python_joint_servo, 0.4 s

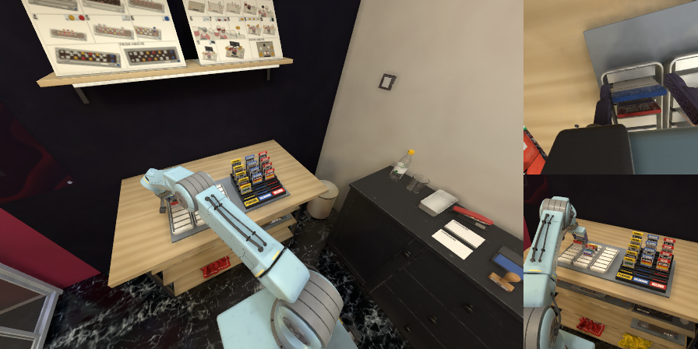R joints -22 69 8 49 -36 55 22, 754 293 66, 32 -1 -95, 0 -100 1, 68. Torso joints 584. Base. Camera 15 146 740, 67 -35 -65, -46 -89 0
arm.servo_j([-0.388, 1.207, 0.134, 0.852, -0.626, 0.953, 0.387])
arm.gripper.move(0.068)
torso.move(0.584)
base.move(0.000, 0.000, 0.000)

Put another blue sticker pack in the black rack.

arm.servo_j([-0.384, 1.187, 0.135, 0.866, -0.625, 0.959, 0.380])
arm.gripper.move(0.055)
